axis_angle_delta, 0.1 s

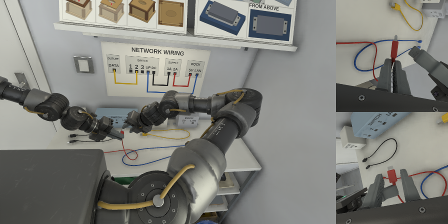R 528 -166 147, 40 56 -72, 0 -79 -61, 31. L 499 -132 120, 16 -76 -62, 2 -63 78, 5. Base. Camera -46 -238 654, 81 -15 -57, -11 -99 11

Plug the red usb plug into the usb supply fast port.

right position: 0.0 0.0 0.0; rotation: 0.40 -0.75 -0.53 0.1
left position: 0.1 -0.1 0.1; rotation: -0.54 -0.17 -0.83 1.4; gripper: 0.0
base: 0.0 0.0 0.0
